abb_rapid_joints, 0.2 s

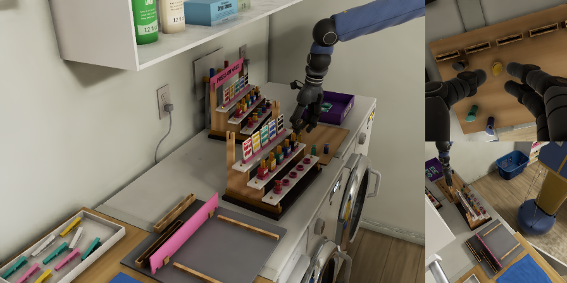R joints 104 50 -123 84 -61 6 -128, 884 -494 68, 15 0 -99, -29 -96 -5, 27, tips 0 -26 177, 15 24 178, -15 24 178. Torso joints 738. Camera 431 815 720, 48 -75 -46, -85 -53 -4
MoveAbsJ [104.2,49.9,-122.9,83.8,-61.5,6.1,-128.5], vmax, fine, tool0;
g_MoveTo 26.8;
Set_thumb [0.0,-25.5,176.7];
Set_index [15.2,23.7,177.9];
Set_middle [-15.2,23.8,178.1];
Set_torso [737.7];

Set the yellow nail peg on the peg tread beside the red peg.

MoveAbsJ [103.6,49.8,-122.9,83.5,-61.0,5.9,-128.6], vmax, fine, tool0;
g_MoveTo 26.4;
Set_thumb [0.0,-25.7,176.7];
Set_index [15.2,23.6,177.9];
Set_middle [-15.2,23.9,178.1];
